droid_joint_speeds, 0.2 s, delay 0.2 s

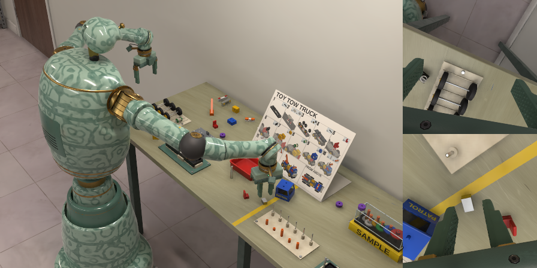R joints 61 85 -66 68 118 -89 -59, 390 -662 67, 0 0 -100, -93 37 0, 32. L joints 98 52 -90 109 123 -108 13, 479 243 152, 0 0 -100, 98 19 0, 110. Torso joints 276. Base. Camera -744 -1650 1410, 52 62 -58, 77 -64 0

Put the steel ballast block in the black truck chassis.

[-0.16, -0.08, -0.04, -0.06, -0.10, 0.31, -0.11, 0.78, 0.00, 0.01, 0.00, 0.02, 0.00, 0.00, 0.01, 0.00, 0.000, 0.000, 0.000, 0.00]
